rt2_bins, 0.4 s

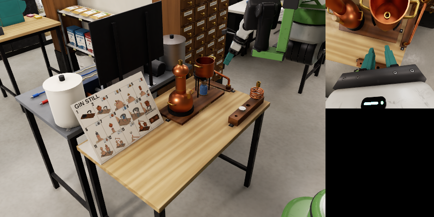R 698 -297 268, 38 7 -92, 18 -98 1, 30. Base. Camera 278 1081 921, 43 -71 -56, -87 -50 -4

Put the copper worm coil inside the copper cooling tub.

0 84 119 117 128 125 68 161 128 128 128
